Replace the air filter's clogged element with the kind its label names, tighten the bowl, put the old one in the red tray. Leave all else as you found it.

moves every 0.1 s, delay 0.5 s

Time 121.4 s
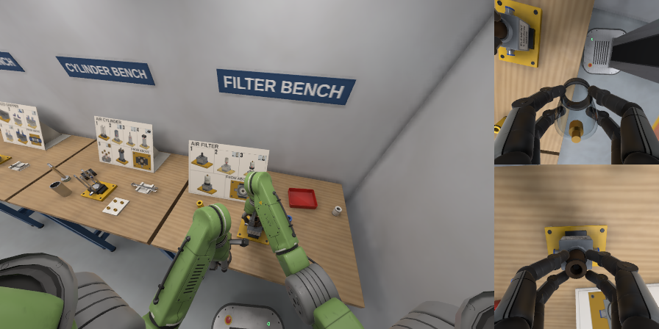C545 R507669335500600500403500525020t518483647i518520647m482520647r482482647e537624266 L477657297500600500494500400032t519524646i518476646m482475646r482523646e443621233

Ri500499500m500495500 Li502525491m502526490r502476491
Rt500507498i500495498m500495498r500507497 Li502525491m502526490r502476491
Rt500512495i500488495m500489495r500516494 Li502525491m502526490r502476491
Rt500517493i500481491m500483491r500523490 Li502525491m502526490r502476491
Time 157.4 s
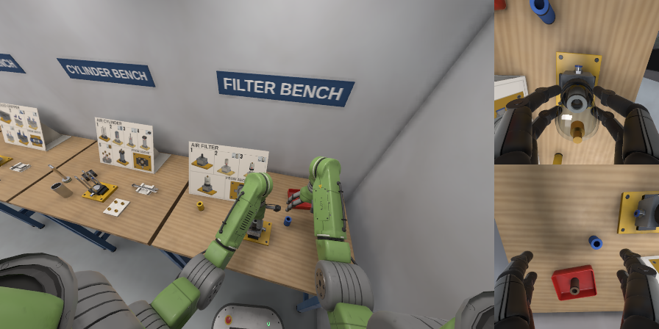C545 R561659342500600500403500525126t519426646i518574647m482574646r482426646e551615267 L507670335500600500480500402043t519530646i518471646m482471647r482530646e467632273

L499500499500538500500t499496499i500505499m500507498r500493498
L499500499500549500500t500488497i500515495m500518495r500482495
L499500499500554500500t500481495i500524491m500526491r500473491
L499499499500555500500t500481494i500526490m500526490r500472490
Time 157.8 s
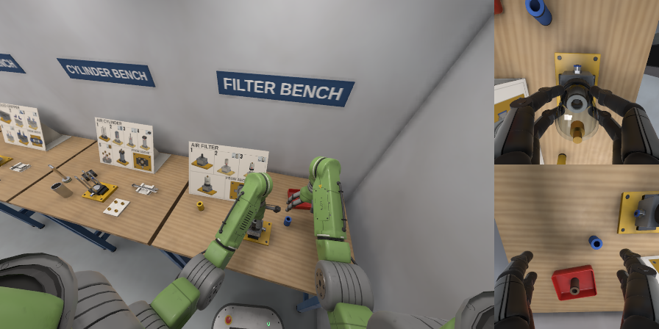C545 R561659342500600500403500525126t519426646i518574647m482574646r482426646e551615267 L507670335500600500471500404036t519526646i518474646m482474647r482527647e467632273

L499499499500555500500i500526490
L499499500500555500500t499483494
L499499500501554500500
L499499500501555500500
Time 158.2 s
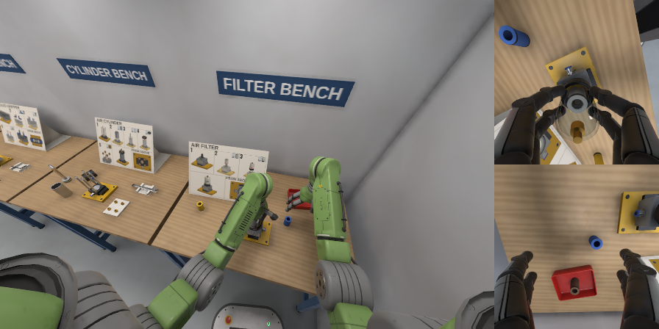C545 R561659342500600500403500525126t519426646i518574647m482574646r482426646e551615267 L507670335500600500422500437033t519525646i518476646m482477646r482526646e467629272

L499499500500555500500
L499499500500555500500
L500499500500555500500
L500499500501555500500
